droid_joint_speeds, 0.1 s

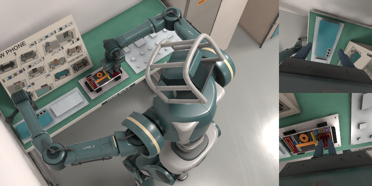R joints 82 15 -94 90 -97 85 -96, 445 -11 43, -1 -1 -100, -16 -99 1, 15. L joints 86 61 -91 76 -91 85 -84, 509 432 76, 0 0 -100, 99 -16 0, 88. Torso joints 416. Base. Camera -268 618 1725, 29 -34 -90, -71 -70 4

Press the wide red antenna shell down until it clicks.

[-0.01, -0.01, -0.01, 0.00, -0.01, -0.01, 0.00, 0.86, 0.00, 0.00, 0.00, 0.00, 0.00, 0.00, 0.00, 0.20, 0.000, 0.000, 0.000, 0.00]
